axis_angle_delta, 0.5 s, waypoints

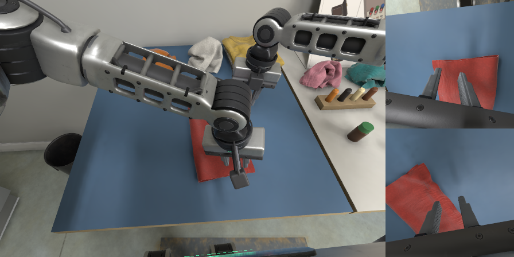R 488 -194 131, -1 5 -100, -27 -96 -4, 33. L 296 -125 130, 2 -24 -97, 30 93 -22, 33. Base. Head -5 55. Camera 112 -6 539, 57 -5 -82, -9 -100 0

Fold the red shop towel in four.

right position: -4.1 -1.7 1.0; rotation: 0.17 0.07 -0.98 30.6; gripper: 3.6
left position: 0.4 10.8 0.7; rotation: 0.06 -0.19 -0.98 33.1; gripper: 3.6
